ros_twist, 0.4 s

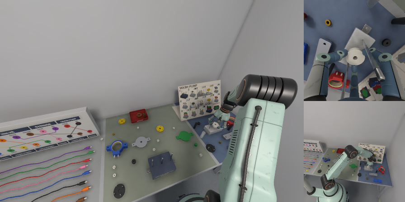R 351 -432 69, -1 0 -100, 100 -1 -1, 42, tips 0 -27 147, 26 15 147, -26 15 146. Base. Camera 52 183 700, 73 -24 -64, -32 -95 0

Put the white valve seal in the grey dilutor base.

twist: {linear: {x: -0.004, y: 0.001, z: -0.012}, angular: {x: 0.00, y: 0.00, z: 0.00}}
gripper: {position: 0.027}
thumb: {thumb_x: 0.000, thumb_y: 0.000, thumb_z: 0.000}
index: {index_x: 0.000, index_y: 0.000, index_z: 0.000}
middle: {middle_x: 0.000, middle_y: 0.000, middle_z: 0.000}
cmd_vel: {linear: {x: 0.000, y: 0.000}, angular: {z: 0.000}}
